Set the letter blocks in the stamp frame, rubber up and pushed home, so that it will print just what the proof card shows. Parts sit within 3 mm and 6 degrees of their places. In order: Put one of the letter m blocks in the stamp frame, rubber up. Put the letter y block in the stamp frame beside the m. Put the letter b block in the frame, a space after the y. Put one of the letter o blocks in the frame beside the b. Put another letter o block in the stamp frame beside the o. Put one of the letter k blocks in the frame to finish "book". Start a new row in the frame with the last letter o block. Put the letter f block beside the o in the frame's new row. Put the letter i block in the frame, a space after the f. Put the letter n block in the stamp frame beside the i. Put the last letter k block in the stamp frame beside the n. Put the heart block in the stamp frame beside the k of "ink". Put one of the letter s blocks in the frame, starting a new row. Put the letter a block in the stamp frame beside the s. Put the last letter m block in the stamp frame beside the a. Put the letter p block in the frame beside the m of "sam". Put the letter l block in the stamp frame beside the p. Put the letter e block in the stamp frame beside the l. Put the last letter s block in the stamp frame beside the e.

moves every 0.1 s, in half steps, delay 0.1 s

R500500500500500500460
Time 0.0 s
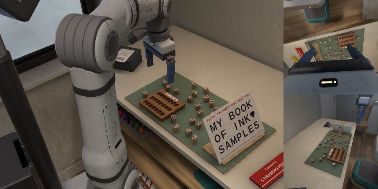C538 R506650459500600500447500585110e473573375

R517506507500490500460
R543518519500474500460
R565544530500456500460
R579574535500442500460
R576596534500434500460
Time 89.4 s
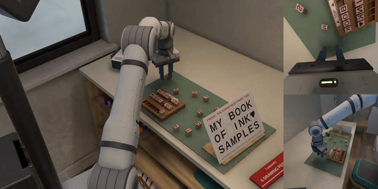C538 R514709541500600499406499465030e492623455

R509518575502512499500
R505512541
R502506516
R500498503502502499500
hold
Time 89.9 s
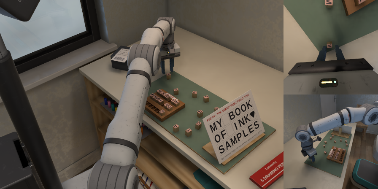C538 R515711551500600500404500470030e493638462

R500500500500500500500
R502500499
R504502499
R507508503
R507514503
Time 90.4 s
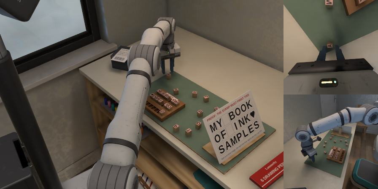C538 R516712551500600500404500470030e493639462

R503520500
R499522498
R499520498500500500470
R500514500
hold
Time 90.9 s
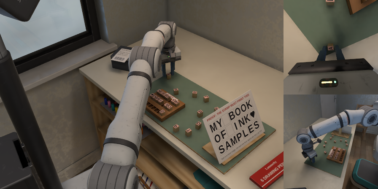C538 R516717551500600500404500470021e494641463

hold
R500500500
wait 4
R500470500
R499442496
R494438470500496500500
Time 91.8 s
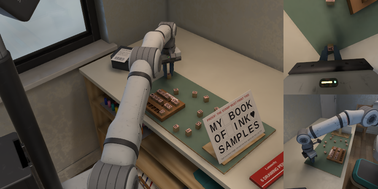C538 R517713551500600500404500470018e494639462

R487460440500490500500
R482478410500484500500
R477490389500480500500
R475496378498478501500
R475498375498478501500
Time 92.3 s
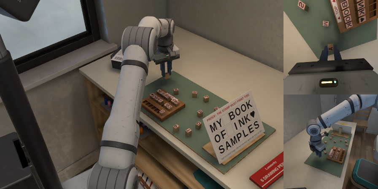C538 R512706531500600501409501459018e490609446

R476498377498478501500
R477498379497478500500
R476500380497478500500
R475502383498480501500
R482504402498484501500
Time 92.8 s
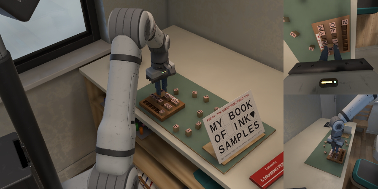C538 R505706496500600501420500440018e486590425

R487504430497488500500
R493504463
hold
R500500500500500500500
hold
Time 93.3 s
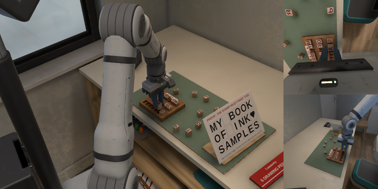C538 R503707486500600500424500436018e485587420

R501502502
R501510502
R500520503
R500522503500498500500
R500518500
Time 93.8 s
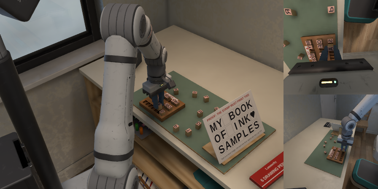C538 R503710487500600500424500435018e485588422

R500514500
R500514500
R500518500
R500522500
R500520500
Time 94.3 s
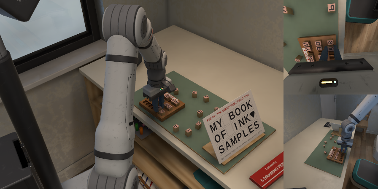C538 R503715487500600500424500435018e486590425

hold
hold
R500504500500500500512
R500500500
hold
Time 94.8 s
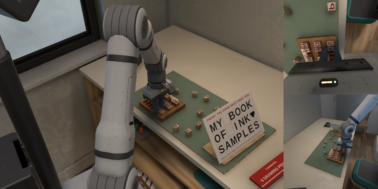C538 R503715487500600500424500435024e486590425

hold
hold
hold
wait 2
R500480500
R503464505500502500500
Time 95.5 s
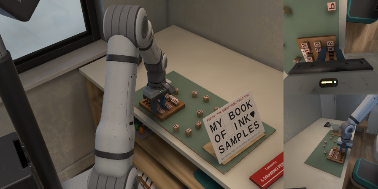C538 R503714487500600500424500435030e486589424

R515466524500512500500
R529480551498522501500
R543492577498534501500
R553498592500542500500
R558504599502544499500
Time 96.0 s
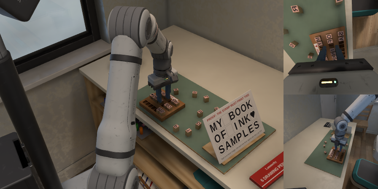C538 R512708501500600499411500454030e490595431

R557510597502542499500
R545516581500536500500
R532516558500526500500
R518510532502514499500
hold
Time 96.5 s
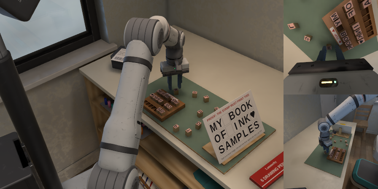C538 R522711520500600499402500481030e496608443

hold
hold
R503514500
R504526499
R504530499
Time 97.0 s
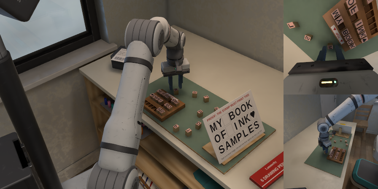C538 R523714520500600500402500481030e496610444

R502522499500500500470
R500514500
R500506500
hold
hold
